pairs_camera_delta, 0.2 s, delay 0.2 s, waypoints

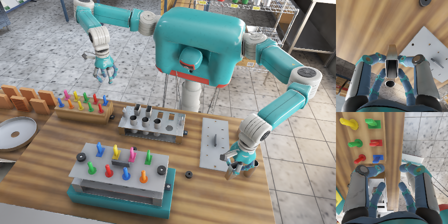R -293 -162 1029, -5 71 71, 81 -38 44, 46, tips 0 -30 123, 30 0 123, 0 30 123, -30 0 123. L 251 199 793, -5 71 71, -94 -27 20, 30, tips 0 22 121, 22 0 121, 0 -22 122, -22 0 122. Camera 810, 5 -71 -70

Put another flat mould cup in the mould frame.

R: position x=+0 y=+0 z=+0 rotation rx=-0.1 ry=+0.0 rz=-0.2 grip=-1 thumb thumb_x=+0 thumb_y=+1 thumb_z=+0 index index_x=+0 index_y=+0 index_z=+0 middle middle_x=+0 middle_y=+0 middle_z=+0 ring ring_x=+0 ring_y=+0 ring_z=+0 | L: position x=-75 y=-88 z=+29 rotation rx=+0.6 ry=-9.7 rz=-9.8 grip=-14 thumb thumb_x=+0 thumb_y=-22 thumb_z=-13 index index_x=-33 index_y=+0 index_z=-22 middle middle_x=+0 middle_y=+34 middle_z=-23 ring ring_x=+33 ring_y=+0 ring_z=-22
